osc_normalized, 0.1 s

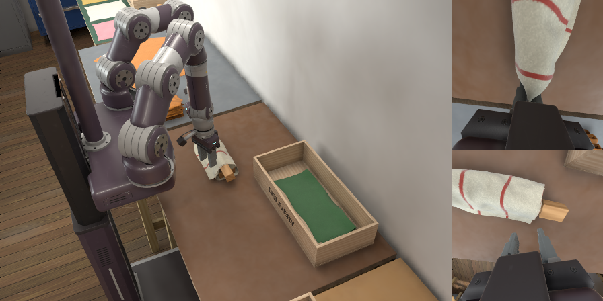R 283 20 898, 0 0 -100, 37 -93 0, 41. L 342 275 845, 1 0 -100, -100 2 -1, 9. Base. Camera -11 -1060 1923, 24 71 -66, 93 -37 -6

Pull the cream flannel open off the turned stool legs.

[-0.005, 0.011, -0.004, 0.000, 0.001, -0.166, 0.09, 0.000, 0.000, 0.000, 0.000, 0.000, 0.000, 0.86, 0.000, 0.000, 0.000]
